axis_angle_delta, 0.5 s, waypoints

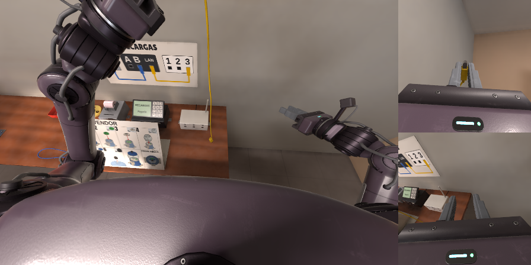R 461 -320 355, 82 42 -40, 37 -91 -20, 34. L 389 39 752, 28 -77 57, -94 -35 0, 13. Base. Camera 115 4 767, 48 3 -88, 6 -100 0

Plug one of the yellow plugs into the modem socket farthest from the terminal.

right position: 0.4 -0.1 -0.2; rotation: 0.01 1.00 -0.07 0.2
left position: 0.6 -0.1 -0.1; rotation: 0.01 0.99 -0.11 0.2; gripper: 0.0
base: 0.0 0.0 0.0
